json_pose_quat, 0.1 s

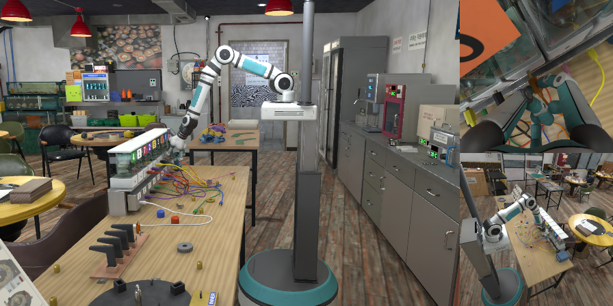R 696 99 969, 54 -9 -84, -84 -12 -53, 39, tips 0 28 100, 13 -1 143, 16 22 108, -16 22 108, -14 -1 144. Base. Camera 106 2040 1418, 12 -97 -21, -99 -12 -1
{"arm": {"position": [0.696, 0.099, 0.969], "rotation": [0.155, -0.709, 0.645, -0.239], "gripper": 0.039, "thumb": [0.000, 0.028, 0.100], "index": [0.013, -0.001, 0.143], "middle": [0.016, 0.022, 0.108], "ring": [-0.016, 0.022, 0.108], "little": [-0.014, -0.001, 0.144]}, "base": [0.000, 0.000, 0.000]}

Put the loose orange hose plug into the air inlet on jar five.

{"arm": {"position": [0.699, 0.099, 0.970], "rotation": [0.166, -0.708, 0.640, -0.247], "gripper": 0.038, "thumb": [0.000, 0.028, 0.099], "index": [-0.001, 0.000, 0.135], "middle": [0.015, 0.022, 0.109], "little": [0.001, 0.000, 0.135]}}
